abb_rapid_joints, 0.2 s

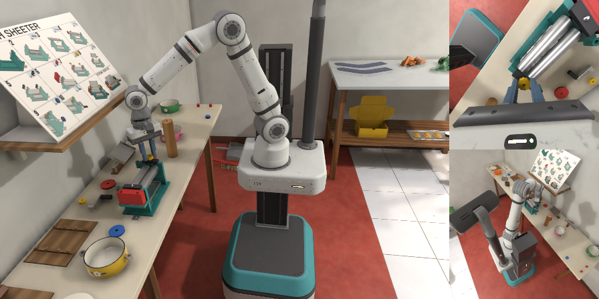R joints 63 17 109 0 55 -112, 273 -423 134, 0 0 -100, 75 -67 0, 25. Torso joints 399. Base. Camera 1151 75 713, -84 -20 -51, -20 98 -6
MoveAbsJ [63.3,16.7,108.7,0.1,54.9,-111.5], vmax, fine, tool0;
g_MoveTo 24.6;
Set_torso [398.9];
Set_base [0.0,0.0,0.0];

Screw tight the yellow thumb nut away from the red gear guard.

MoveAbsJ [63.4,16.7,108.7,0.2,54.8,-79.6], vmax, fine, tool0;
g_MoveTo 18.6;
